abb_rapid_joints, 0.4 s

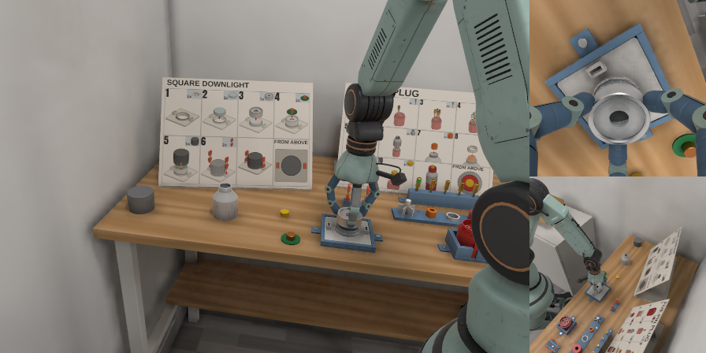R joints 33 14 128 11 29 -101, 285 -203 58, 0 0 -100, 52 86 0, 49, tips 0 -31 146, 29 17 146, -28 16 146. Torso joints 220. Base. Camera 2 517 497, 53 -73 -43, -79 -61 5
MoveAbsJ [33.2,14.5,128.3,10.8,29.4,-101.2], vmax, fine, tool0;
g_MoveTo 48.7;
Set_thumb [0.0,-31.4,146.0];
Set_index [29.2,16.8,146.0];
Set_middle [-27.7,16.1,146.1];
Set_torso [220.1];
Set_base [0.0,0.0,0.0];

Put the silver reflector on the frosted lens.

MoveAbsJ [33.1,15.8,128.1,11.2,28.3,-101.5], vmax, fine, tool0;
g_MoveTo 33.9;
Set_thumb [0.0,-19.4,142.3];
Set_index [13.0,8.2,140.3];
Set_middle [-11.4,6.6,139.6];
Set_base [-0.1,0.0,0.0];
